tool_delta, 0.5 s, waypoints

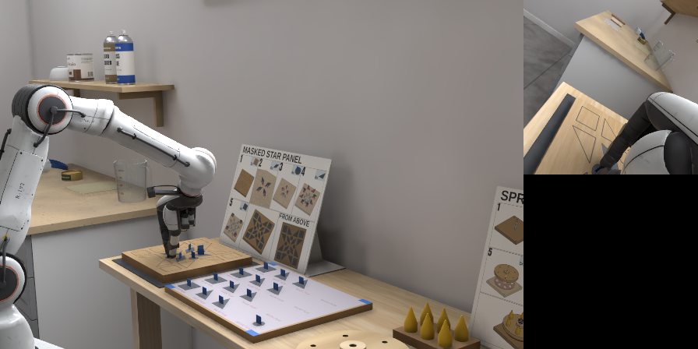R -254 518 1876, -6 99 11, -43 -12 89, 0, tips 22 56 176, 24 77 178, 9 64 89, -15 60 79, -31 60 72. Base. Camera 563, 0 17 99, 100 3 0

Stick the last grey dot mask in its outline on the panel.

R500482470500499513503t500493500i499507500m500498511r500497508l501496510
